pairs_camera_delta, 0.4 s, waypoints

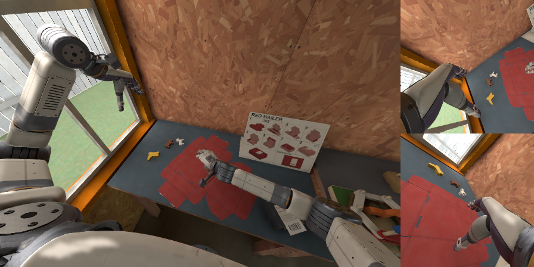R 20 170 740, -8 45 89, -55 -76 34, 96, tips 15 -12 123, 21 106 124, 4 106 125, -13 107 122, -28 104 102. L -264 -130 512, 0 70 72, -28 69 -67, 96, tips 15 12 123, 21 -106 124, 4 -106 125, -13 -107 122, -28 -104 102. Camera 749, 0 -70 -72

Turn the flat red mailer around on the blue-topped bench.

R: position x=-4 y=+33 z=-2 rotation rx=-9.0 ry=+3.6 rz=+6.5 thumb thumb_x=+0 thumb_y=+0 thumb_z=+0 ring ring_x=+0 ring_y=+0 ring_z=+0 little little_x=+0 little_y=+0 little_z=+0 | L: position x=+0 y=+0 z=+0
